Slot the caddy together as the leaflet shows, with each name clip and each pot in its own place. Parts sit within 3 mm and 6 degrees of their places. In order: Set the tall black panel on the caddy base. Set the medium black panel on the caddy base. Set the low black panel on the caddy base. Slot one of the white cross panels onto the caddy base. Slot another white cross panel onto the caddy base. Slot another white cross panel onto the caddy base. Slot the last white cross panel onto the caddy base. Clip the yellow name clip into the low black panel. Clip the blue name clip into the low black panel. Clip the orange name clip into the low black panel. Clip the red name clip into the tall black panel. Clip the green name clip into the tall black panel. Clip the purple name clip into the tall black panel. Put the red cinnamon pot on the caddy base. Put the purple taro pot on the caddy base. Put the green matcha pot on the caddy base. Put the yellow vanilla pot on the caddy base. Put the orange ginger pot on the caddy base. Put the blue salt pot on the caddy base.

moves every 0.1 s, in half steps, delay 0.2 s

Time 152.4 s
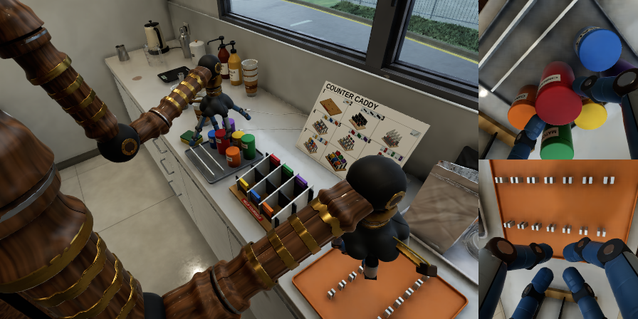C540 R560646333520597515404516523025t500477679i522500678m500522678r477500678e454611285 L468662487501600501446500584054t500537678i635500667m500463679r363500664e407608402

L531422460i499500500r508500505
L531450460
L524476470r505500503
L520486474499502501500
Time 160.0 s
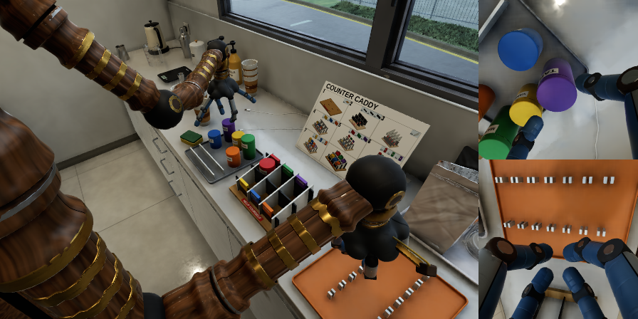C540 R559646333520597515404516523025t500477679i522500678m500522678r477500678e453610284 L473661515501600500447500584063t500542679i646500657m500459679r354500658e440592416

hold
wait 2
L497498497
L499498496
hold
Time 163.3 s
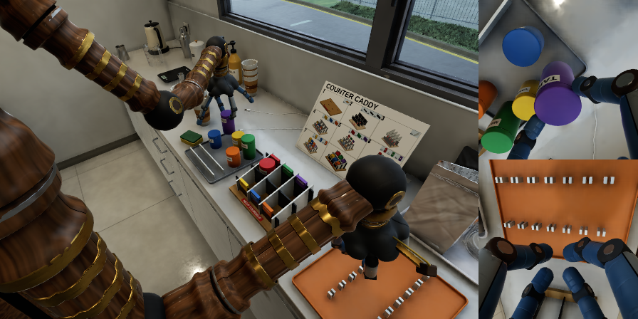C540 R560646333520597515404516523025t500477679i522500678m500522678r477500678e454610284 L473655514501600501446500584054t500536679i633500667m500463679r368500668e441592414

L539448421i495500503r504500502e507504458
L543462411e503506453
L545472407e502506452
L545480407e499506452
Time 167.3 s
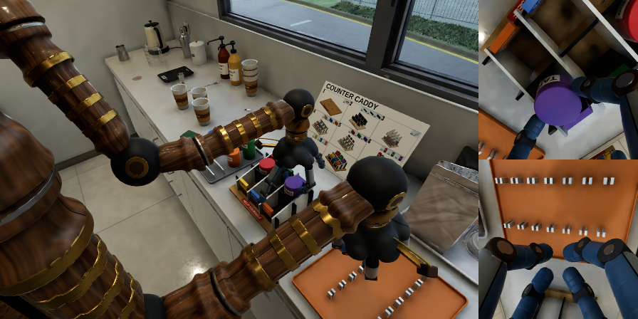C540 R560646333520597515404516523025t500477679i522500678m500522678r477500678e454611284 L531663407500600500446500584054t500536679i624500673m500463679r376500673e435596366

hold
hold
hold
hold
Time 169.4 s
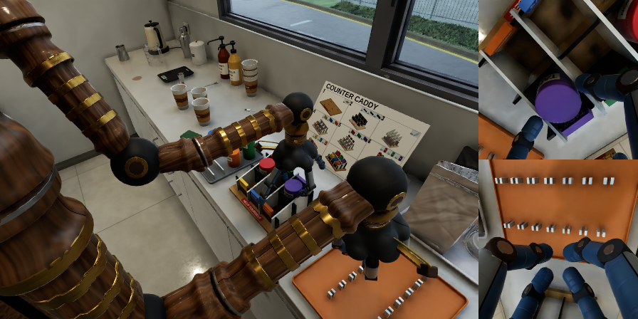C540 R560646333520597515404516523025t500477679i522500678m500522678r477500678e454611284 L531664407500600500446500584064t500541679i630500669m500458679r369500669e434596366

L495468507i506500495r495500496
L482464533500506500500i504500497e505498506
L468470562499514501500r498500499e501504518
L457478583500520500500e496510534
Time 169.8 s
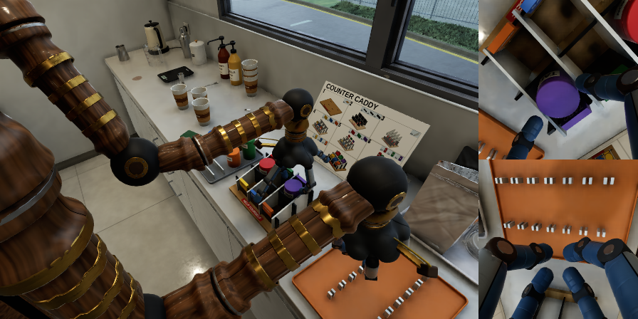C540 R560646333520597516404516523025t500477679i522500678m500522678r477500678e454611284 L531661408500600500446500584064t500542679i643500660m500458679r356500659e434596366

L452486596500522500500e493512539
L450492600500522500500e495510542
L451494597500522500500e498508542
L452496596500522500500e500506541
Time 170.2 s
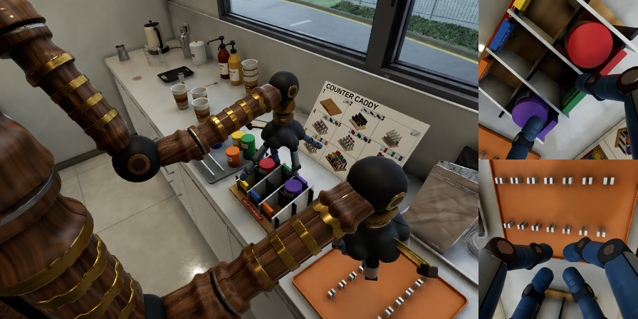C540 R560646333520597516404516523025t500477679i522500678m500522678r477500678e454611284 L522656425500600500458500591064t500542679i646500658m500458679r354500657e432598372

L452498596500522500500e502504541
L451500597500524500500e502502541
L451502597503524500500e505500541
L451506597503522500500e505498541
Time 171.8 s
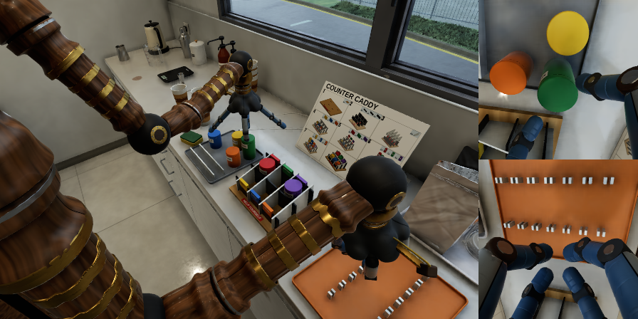C540 R560646333520597515404516523025t500477679i522500678m500522678r477500678e454610284 L495661481500600500504500600064t500542679i646500658m500458679r354500657e432599397

L497498497
hold
L499500499
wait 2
L497498500500498500500t500502500m500498500
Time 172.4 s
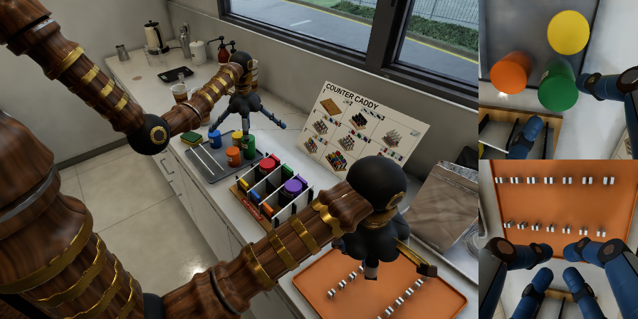C540 R560646333520597515404516523025t500477679i522500678m500522678r477500678e454610284 L495661481500600500504500600064t500542679i646500658m500458679r354500657e432599397

L499502499500496500500
L499518499
L499532499
L497530500
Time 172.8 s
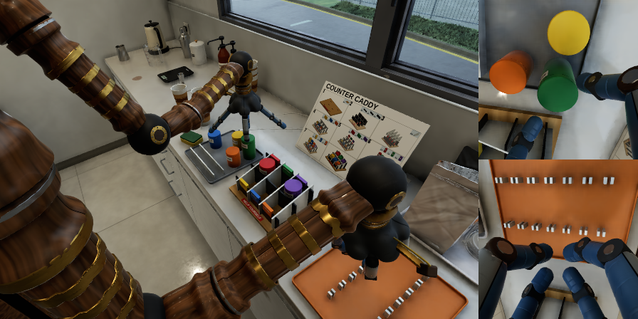C540 R560646333520597515404516523025t500477679i522500678m500522678r477500678e454610284 L495662481500600500503500600067t500543679i646500658m500457679r354500657e432599397

L497522500
L497510500
L497502497
hold
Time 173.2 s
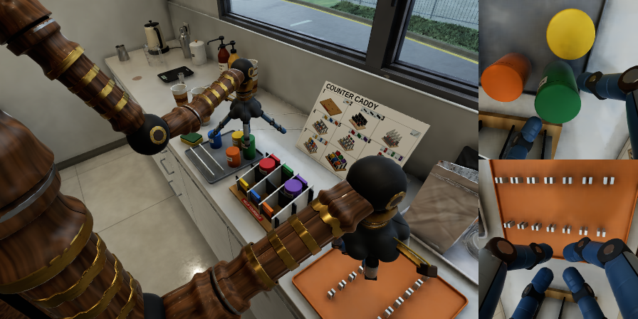C540 R560646333520597515404516523025t500477679i522500678m500522678r477500678e454610284 L495668481500600500503500600068t500544679i646500658m500456679r354500657e431600398

hold
Lt500497500m500504500
Lt500494500m500506500
hold
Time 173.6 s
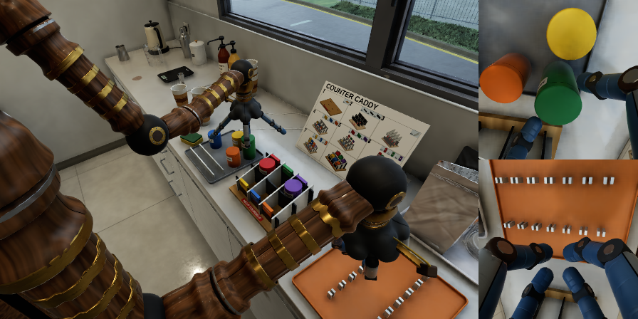C540 R560646333520597515404516523025t500477679i522500678m500522678r477500678e454610284 L495668480500600500503500600068t500544679i646500658m500456679r354500657e431600398

Lt500494500m500506500
Lt500494500m500506500
Lt500499500m500503500
Lt500497498i499500501m500506497r501500501
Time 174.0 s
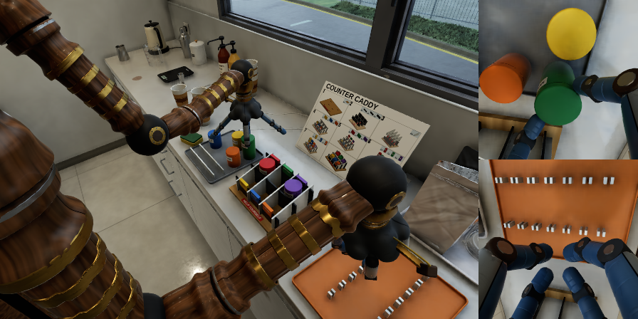C540 R560646333520597515404516523025t500477679i522500678m500522678r477500678e454610284 L495668480500600500503500600055t500537680i646500658m500463680r354500657e431600398

Lt500495497i495500504m500508496r505500504
L497496500i492500506r508500507
L497478500t500493498i492500506m500508497r508500507
L497456500i492500506r508500506e516494496
L500430500i492500506r505500504e523490495
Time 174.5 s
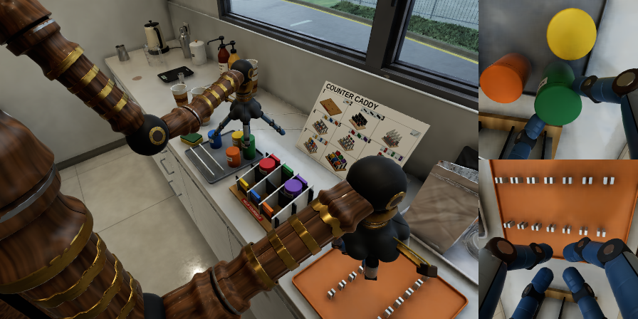C540 R560646333520597515404516523025t500477679i522500678m500522678r477500678e454610284 L495668480500600500503500600054t500537679i639500663m501464679r359500662e431600398

L500412494i492500505m499508497r504500503e526488498
L508410476i492500505r504500503
L519418453i494500504r501500501
L528432430i495500503
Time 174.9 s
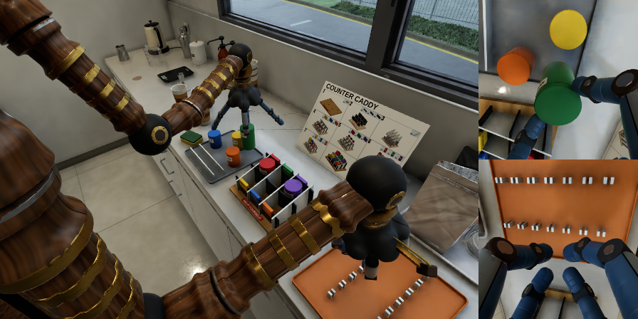C540 R560646333520597515404516523025t500477679i522500678m500522678r477500678e454611284 L496650478501600500502500600053t500536679i629500670m500463679r366500668e434599396

L535448417e513494467
L538462408e512494462
L539468404e509494465
L539476404499502501500e507494466
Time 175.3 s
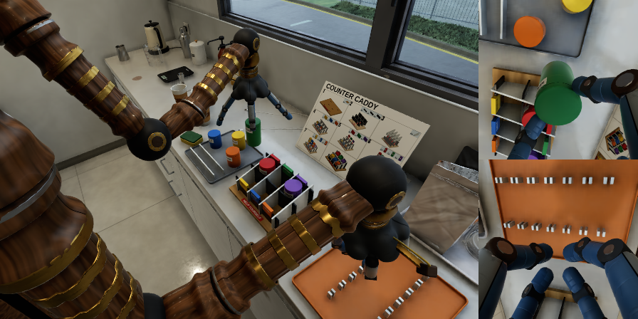C540 R560646333520597515404516523025t500477679i522500678m500522678r477500678e454611284 L503639464501600501502499600053t500536679i624500673m500463679r367500668e434599391

L539480404e509494465
L539486404e509494465
L538490405e507492466
L535498411e507492469
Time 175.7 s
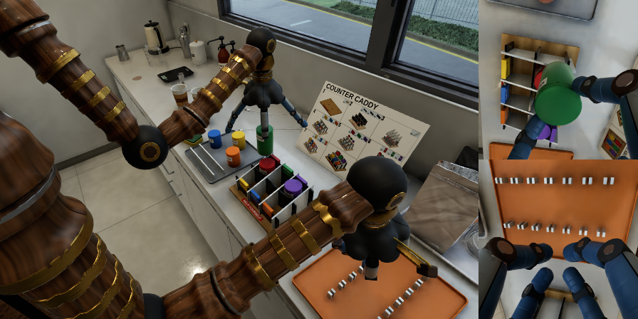C540 R560646333520597515404516523025t500477679i522500678m500522678r477500678e454610284 L512634443500600501503499600053t500536679i624500673m500463679r367500668e434598382

L532504422e507494472
L521510446497502500500
L511512468
L503508486m501508497
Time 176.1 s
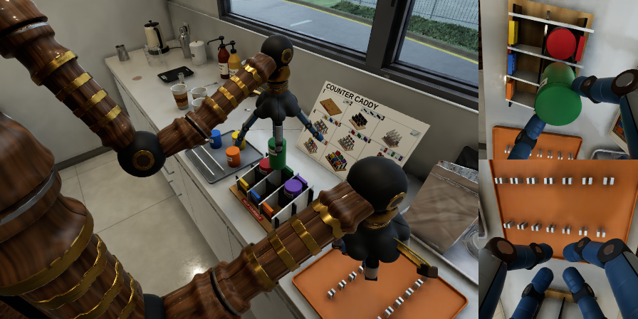C540 R560646333520597515404516523025t500477679i522500678m500522678r477500678e454611284 L520634424500600501504499600053t500536679i624500673m500463679r367500668e434598375

hold
hold
L496498501
hold
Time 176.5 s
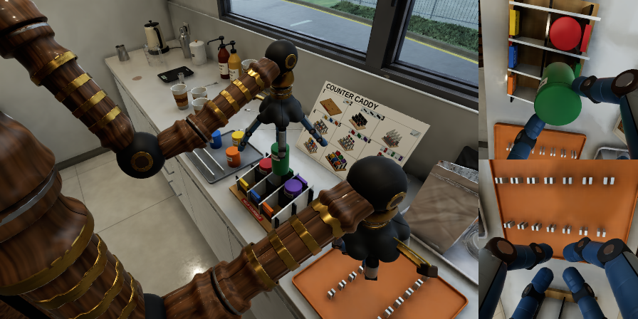C540 R560646333520597515404516523025t500477679i522500678m500522678r477500678e454611285 L521636421500600500504500600053t500536679i624500673m501463679r367500668e434598374

hold
L497498503
hold
hold
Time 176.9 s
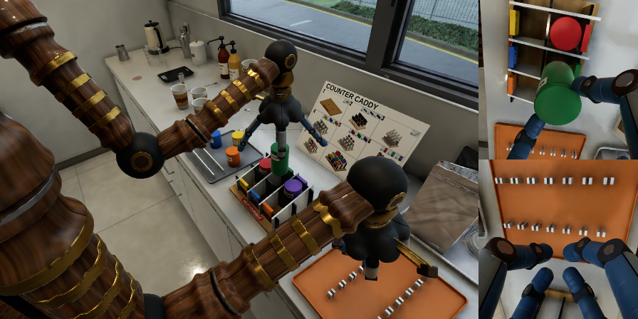C540 R560646333520597515404516523025t500477679i522500678m500522678r477500678e454611284 L521636421500600500504500600053t500536679i624500673m501463679r367500668e434598374

hold
L496500501501498501500
L496502501501496501500
L497506500
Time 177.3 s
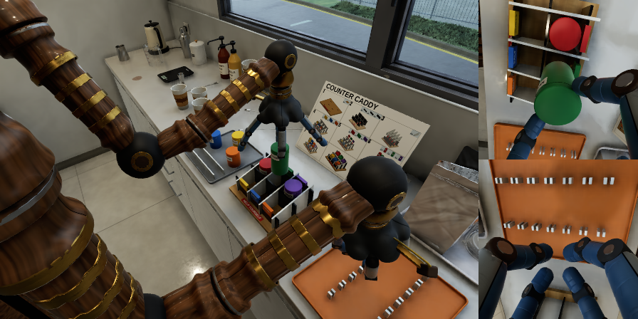C540 R560646333520597515404516523025t500477679i522500678m500522678r477500678e454611284 L521636422500600500504500600053t500536679i624500673m501463679r367500668e434598374

L497512500
L496526501
L496542501
L496554501501500499500
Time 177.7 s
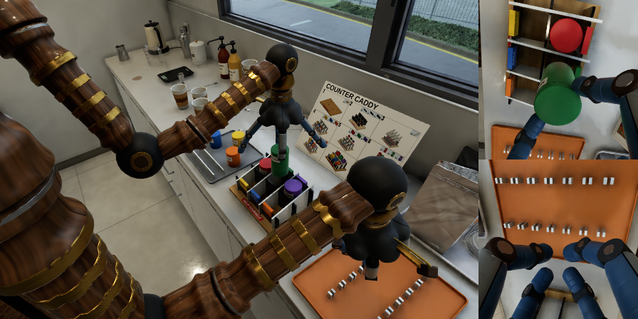C540 R560646333520597515404516523025t500477679i522500678m500522678r477500678e454611284 L521640422499600500502500600053t500536679i624500673m501463679r367500668e433598374

L496562501e489506502
L499566501
L499562501
L496548501
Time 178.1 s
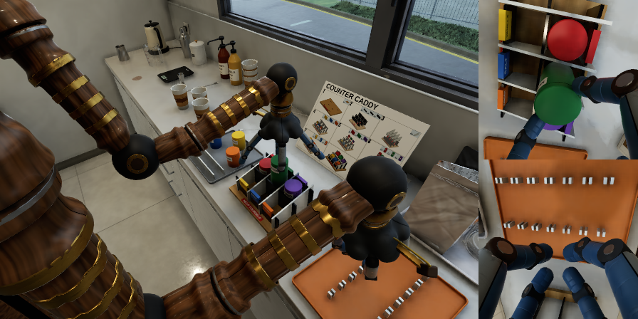C540 R560646333520597515404516523025t500477679i522500678m500522678r477500678e454611284 L521654422499600501502500600053t500536679i624500673m501463679r367500668e430600375

L496534501m499508497
L497516500
L497502500
hold
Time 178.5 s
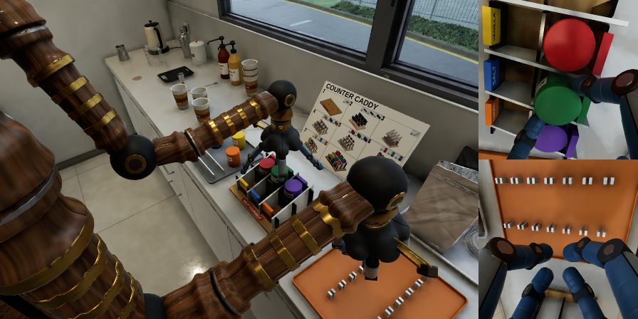C540 R560646333520597515404516523025t500477679i522500678m500522678r477500678e454611284 L521663422499600501502499600053t500536679i624500673m501463679r367500668e428601377

hold
L497498500500500500500t500497499m500504499
Lt500499500m500501500
Lt500501500m500499500
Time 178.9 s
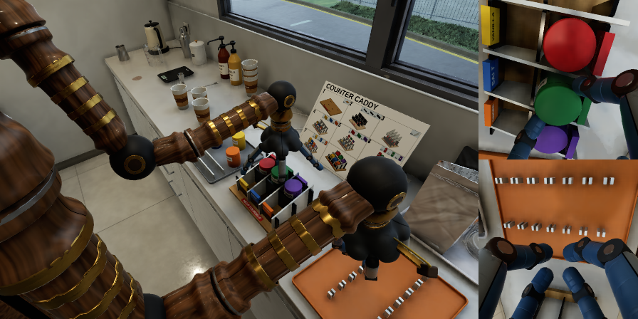C540 R560646333520597515404516523025t500477679i522500678m500522678r477500678e454611284 L521663422499600501502499600053t500536679i624500673m500463679r367500668e428601377

Lt500502500m500499500
Lt500502499m500498499
Lt500505500i510500494m500496500r494500496
Li515500490r493500495
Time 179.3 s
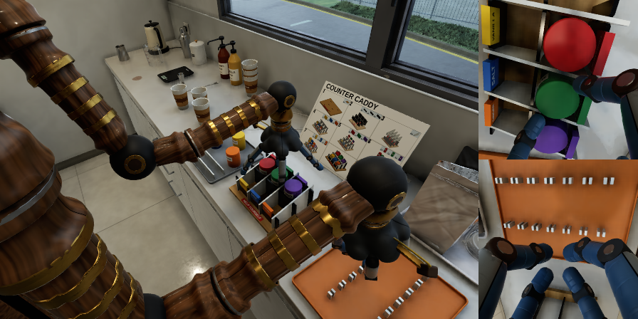C540 R560646333520597515404516523025t500477679i522500678m500522678r477500678e454611284 L521662422499600501502499600057t500538679i624500673m500462679r367500668e428601377

Lt500502500i516500489r490500492
Li512500491m500499500r492500493
Li508500493
L497490503i505500496r496500496
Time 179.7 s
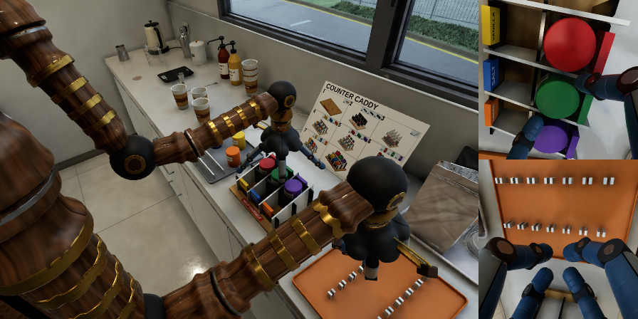C540 R560646333520597515404516523025t500477679i522500678m500522678r477500678e454611285 L521662422499600501502499600063t500542679i640500662m500459679r358500661e428601377

L497476503r495500496
L491470514500496497500i502500499
L477472537502490496500e494502505
L463480564502486493500r499500499e485508514
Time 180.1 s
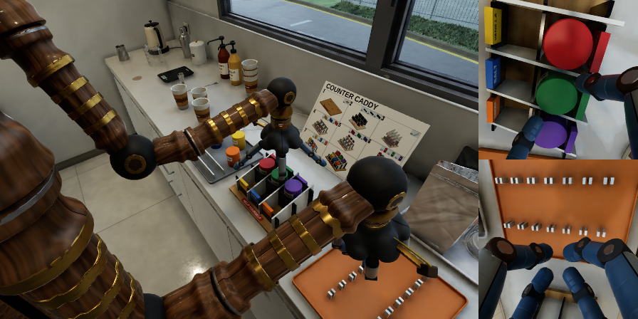C540 R560646333520597515404516523025t500477679i522500678m500522678r477500678e454611285 L521659422500600501502499600063t500541679i646500658m500458679r356500660e428601376

L455490582502484490500e475512523
L452498590503482489500i501500499e471514527
L452502590503480489500e472512526
L452506587503480489500e471512524
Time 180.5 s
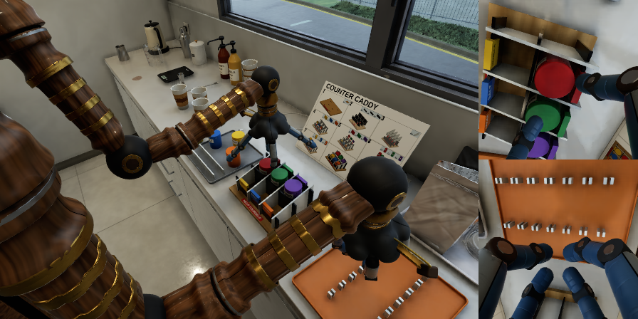C540 R560646333520597516404516523025t500477679i522500678m500522678r477500678e454611284 L514656437506600503491498600063t500541679i645500659m500458679r354500658e424603380

L451506589503480489500i502500498e473510524
L451508589503480489500e475508523
L452510587505480487500e478506520
L452512587505480487500e482506519
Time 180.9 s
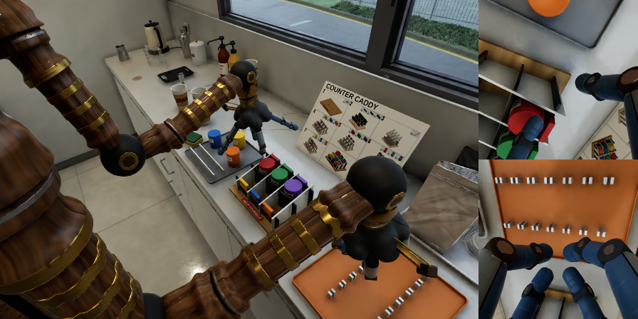C540 R560646333520597515404516523025t500477679i522500678m500522678r477500678e454611285 L504657457513599506475497597063t500541679i644500659m500458679r354500658e417606385

L452514587503480489500e488504519
L452516587503480489500e492502518
L455518584505482487500e495500515
L457520580505482487500e501500513
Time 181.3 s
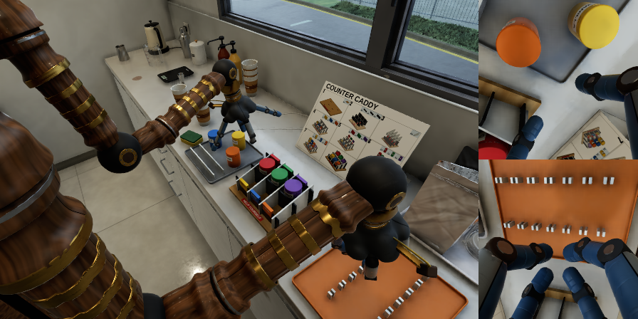C540 R560646333520597515404516523025t500477679i522500678m500522678r477500678e454611284 L494660477520597511460498592063t500541679i644500660m500458679r354500658e412607390

L462520571503484489500
L469520552503488492500
L482520533503492494500
L488516516503494497500
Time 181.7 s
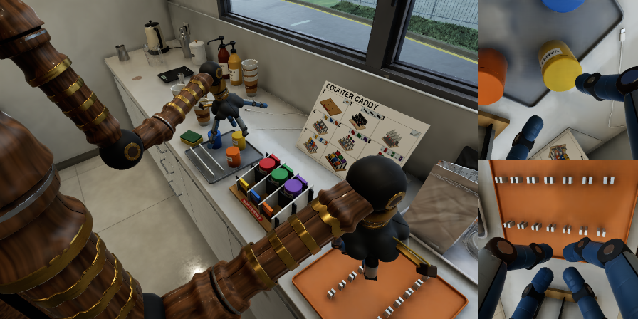C540 R560646333520597515404516523025t500477679i522500678m500522678r477500678e454611284 L485665495527595516448500586063t500541679i644500660m500458679r354500658e412607394

hold
hold
hold
hold
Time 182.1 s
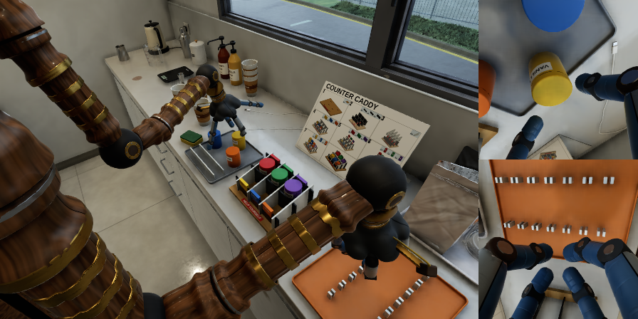C540 R560646333520597515404516523025t500477679i522500678m500522678r477500678e454611284 L483668497528594518446500584063t500541679i644500660m500458679r354500658e411607394

hold
hold
L500500497
hold
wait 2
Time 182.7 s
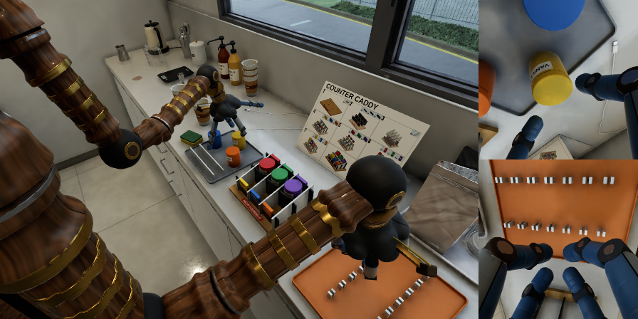C540 R560646333520597515404516523025t500477679i522500678m500522678r477500678e454611285 L484668497528594518446500584063t500541679i644500660m500458679r354500658e411607394

L499500499t500502500m500498500
L499504499
L499518499
L497532500
L497530500
L497522497
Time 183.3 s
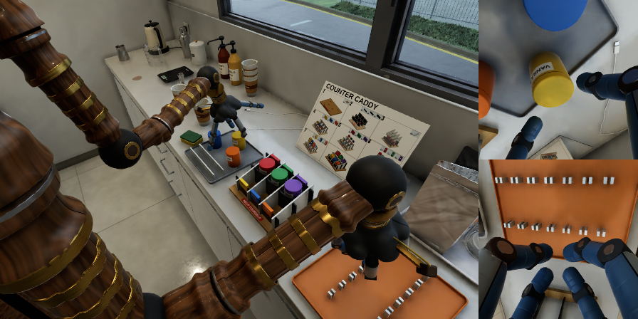C540 R560646333520597515404516523025t500477679i522500678m500522678r477500678e454611284 L484670497528594518446500584067t500543679i644500660m500457679r354500658e411607394

L499510499
L497502500
hold
hold
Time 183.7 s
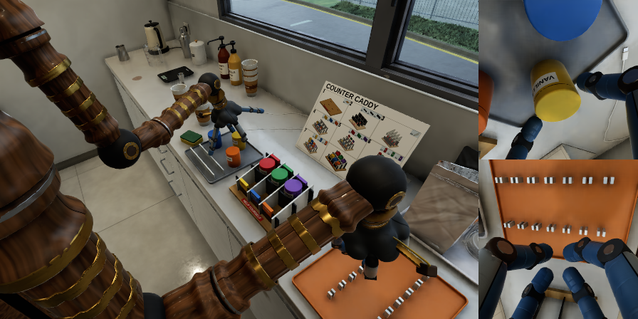C540 R560646333520597515404516523025t500477679i522500678m500522678r477500678e454611284 L484675497528594518446500584067t500543679i644500660m500457679r354500658e410607395

Lt500497500i502500498m500504500
Lt500494500m500506500
Lm500506500
Lt500494500m500506500
Lt500494500m500503500
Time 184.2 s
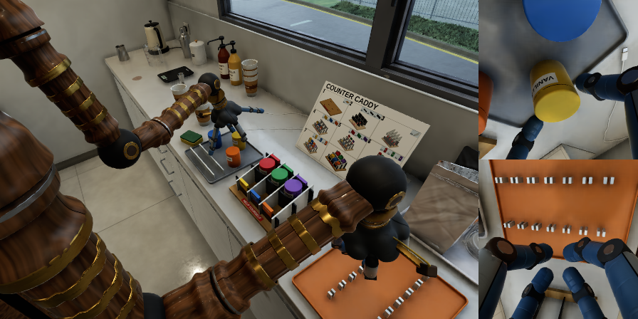C540 R560646333520597515404516523025t500477679i522500678m500522678r477500678e454611284 L484675497528594518446500584062t500541679i643500660m500459679r354500658e410607395

Lt500499500m500503499
Lt500497498i502500498m500507497r502500502
Lt500496497i498500502m500510496r506500505
L499496499t500494497i495500504r507500506e513496496
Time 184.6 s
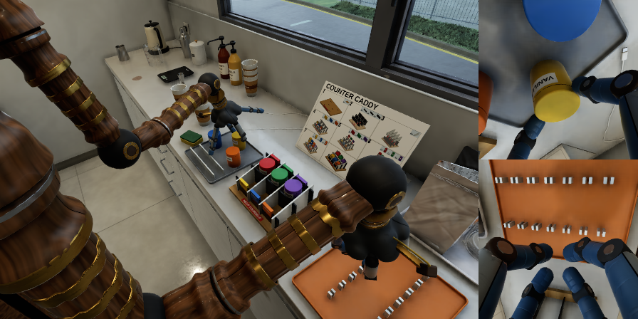C540 R560646333520597515404516523025t500477679i522500678m500522678r477500678e454611284 L484675497528594518446500584055t500536680i643500660m500462680r354500658e410607395

L499482499t500494498i494500505r508500506e514496495
L499464496i495500504r508500506
L499442493i495500503r508500506
L501426486i497500502r508500505
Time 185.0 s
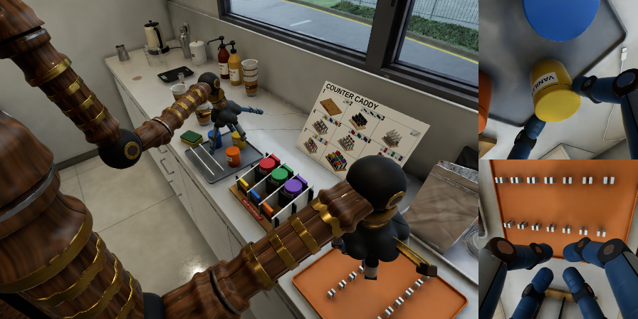C540 R560646333520597515404516523025t500477679i522500678m500522678r477500678e454610284 L484674497528594518446500584054t500536679i638500664m500463679r361500663e411607394

L504424463i498500501r507500504
L508432438i495500503r505500503e469508490
L512442421r505500503
L514452411499502501500i494500503
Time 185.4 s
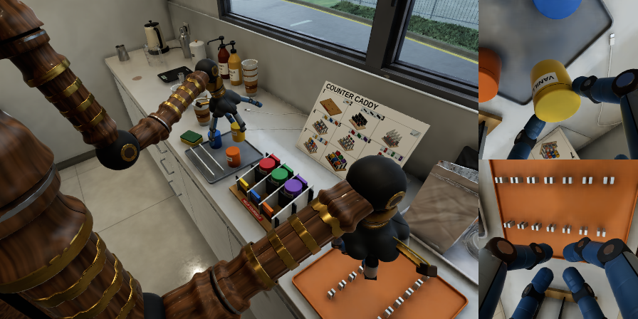C540 R560646333520597515404516523025t500477679i522500678m500522678r477500678e454610284 L484659493528594519446499584054t500536679i634500667m501463679r371500670e408608394

L512460407i495500503
L514466406i495500503
L514472406497500500500
L514478403
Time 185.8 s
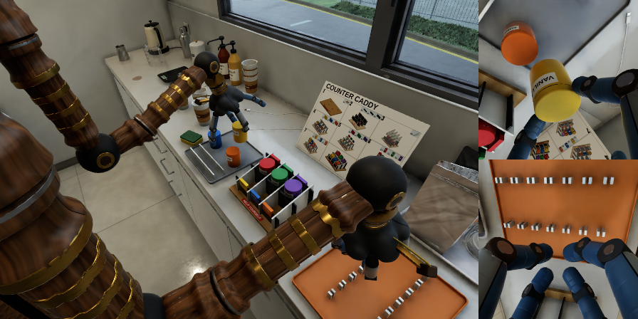C540 R559646333520597515404516523025t500477679i522500678m500522678r477500678e454611285 L488648475527594519446499584054t500536679i627500671m501463679r375500673e392610397

L516482402
L517486400
L517492400
L516500402e495498507
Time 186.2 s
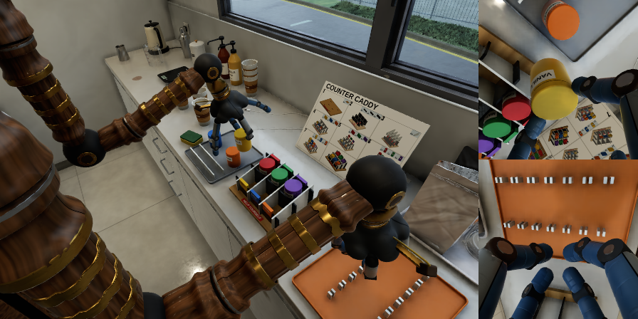C540 R560646333520597515404516523025t500477679i522500678m500522678r477500678e454611285 L492643454527594519446499584052t500536679i624500673m501464679r376500673e381610402

L512514413e494498508
L510526428e496500504
L506530454e497500503
L499528479
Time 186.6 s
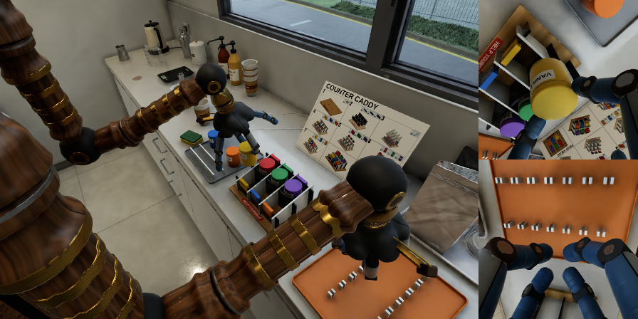C540 R560646333520597515404516523025t500477679i522500678m500522678r477500678e454610285 L496644433527594519446499584052t500536679i624500673m501464679r376500673e379610405

L499516493
hold
L497498500
hold
